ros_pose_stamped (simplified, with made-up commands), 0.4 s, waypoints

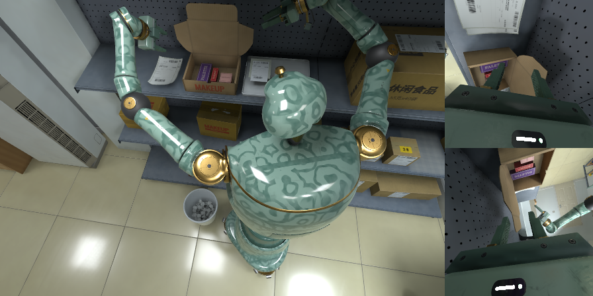R 571 -47 1374, 27 81 -53, -95 31 0, 40. L 635 361 1305, 47 -43 -77, 76 -24 60, 57. Base. Camera -256 217 1932, 49 -3 -87, -15 -99 -5
right_pose: {position: {x: 0.5713, y: -0.0475, z: 1.3739}, orientation: {x: -0.513, y: 0.708, z: 0.284, w: 0.394}}
right_gripper: {position: 0.0399}
left_pose: {position: {x: 0.6348, y: 0.3611, z: 1.3047}, orientation: {x: 0.782, y: 0.521, z: 0.081, w: 0.332}}
left_gripper: {position: 0.0567}
base: {forward: 0.0000, left: 0.0000, turn_left: 0.000}

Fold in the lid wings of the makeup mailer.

right_pose: {position: {x: 0.6133, y: -0.0464, z: 1.3237}, orientation: {x: -0.513, y: 0.708, z: 0.285, w: 0.393}}
left_pose: {position: {x: 0.6347, y: 0.3610, z: 1.3049}, orientation: {x: 0.781, y: 0.522, z: 0.082, w: 0.333}}
